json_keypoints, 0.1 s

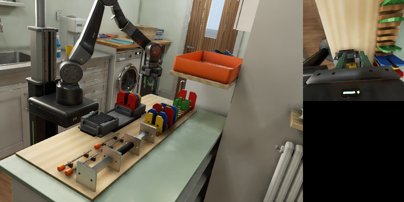R 391 301 153, 4 -1 -100, 100 -1 4, 42. Base. Camera 1011 -914 573, -41 84 -35, 87 48 14
{"arm": {"points": [386.9, 302.5, 273.4, 360.4, 301.5, 152.3, 422.2, 301.1, 154.6]}, "base": [0.0, 0.0, 0.000]}

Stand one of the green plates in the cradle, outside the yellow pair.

{"arm": {"points": [415.3, 345.4, 273.5, 392.0, 344.6, 151.8, 453.7, 344.3, 155.6]}, "base": [0.0, 0.1, 0.000]}
